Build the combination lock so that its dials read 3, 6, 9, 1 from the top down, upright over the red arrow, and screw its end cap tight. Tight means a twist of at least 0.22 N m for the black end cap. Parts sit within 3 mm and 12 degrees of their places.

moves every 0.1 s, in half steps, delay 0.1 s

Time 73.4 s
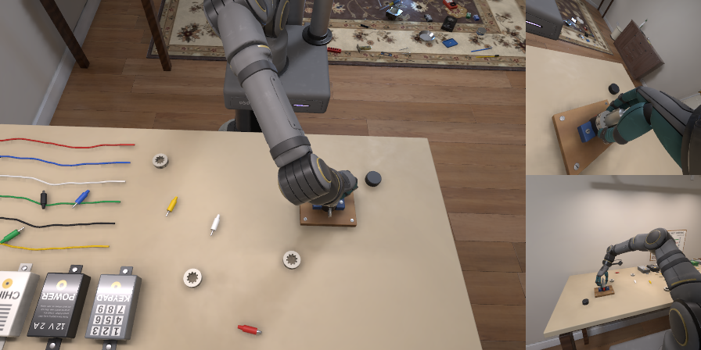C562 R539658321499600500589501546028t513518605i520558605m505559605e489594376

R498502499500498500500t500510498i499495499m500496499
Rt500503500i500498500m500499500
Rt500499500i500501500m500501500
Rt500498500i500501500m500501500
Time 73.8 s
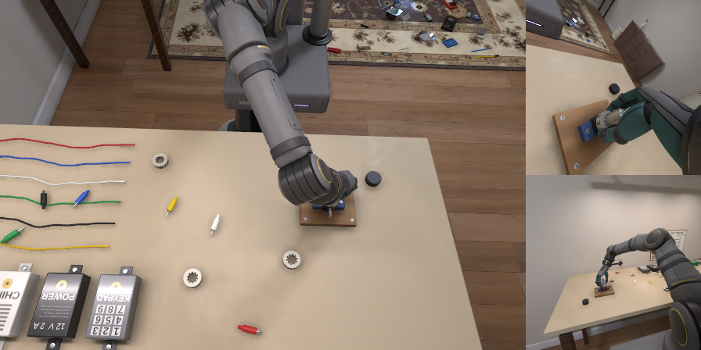C562 R539658321498600500588501547029t513517605i520559605m505559605e489594376

R498500499t500498500i500502500m500502500
R500496500t500498500i500502500m500502500
R500478500t500495500i500506500m500506500
R500456500t500490500i500511500m500511500
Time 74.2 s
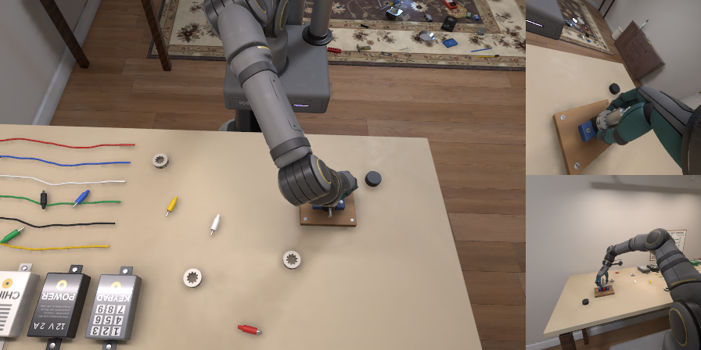C562 R539658320498600500588501547034t512515605i520561605m505562605e489594376

R499426502t500488499i500514500m500513500
R497404501500506500500
R491398497500520500500
R480406491500534500500
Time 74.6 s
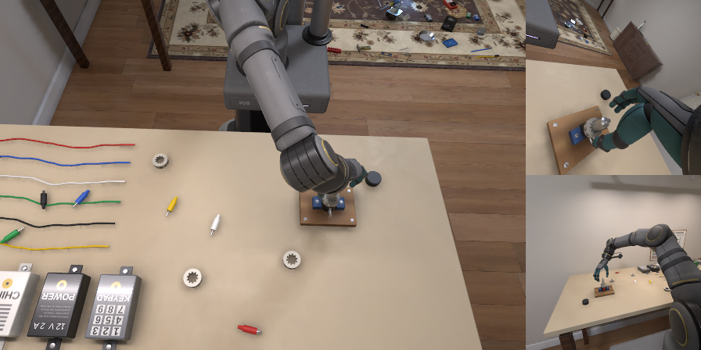C562 R538642320498600500590501543059t512504604i520575605m505575605e490589379

R459428483501542498500
R438450478501544498500e471478528
R420476474501544498500e463486525
R412492473500546500500
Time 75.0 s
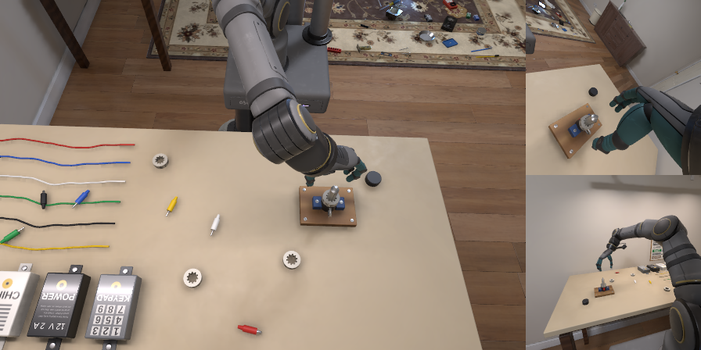C562 R529632317499600501598501518060t512503604i520576605m505575605e486584385

R409504476500546500500
R409508482500546500500
R407508488500544500500
R407508493500546500500
